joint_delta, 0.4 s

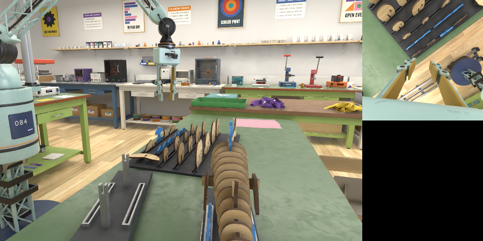R joints -25 42 99 0 40 70, 746 338 211, -2 0 -100, -71 -70 2, 51. Torso joints 150. Camera 1201 -858 363, -29 93 -22, 95 30 0

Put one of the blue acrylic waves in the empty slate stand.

R525562461493468800471
